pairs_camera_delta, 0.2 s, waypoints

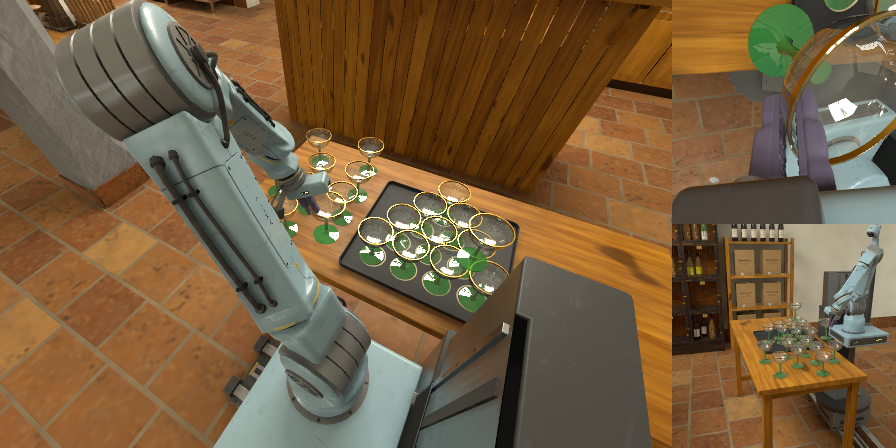R -63 -38 714, 38 64 67, 91 -15 -38, 7. Base. Camera 706, 0 -64 -76

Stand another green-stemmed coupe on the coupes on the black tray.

position x=+36 y=-26 z=-30 rotation rx=+0.0 ry=+0.2 rz=-0.1 grip=-7
